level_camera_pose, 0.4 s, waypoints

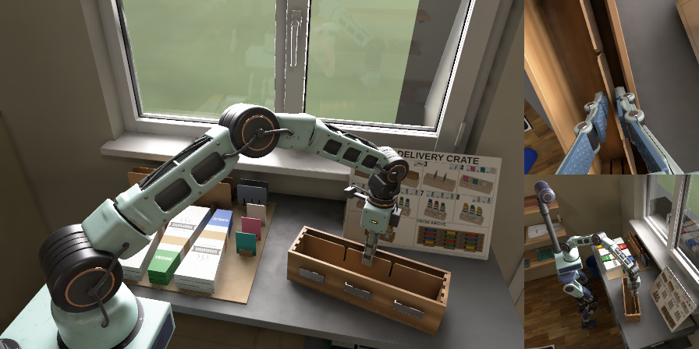R 276 741 737, -1 100 1, 46 0 89, 14. Base. Camera 846, 0 55 84, 100 1 0
R569685434499600501546500589014 B500500500

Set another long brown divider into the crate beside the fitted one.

R560668441499600501545500590013
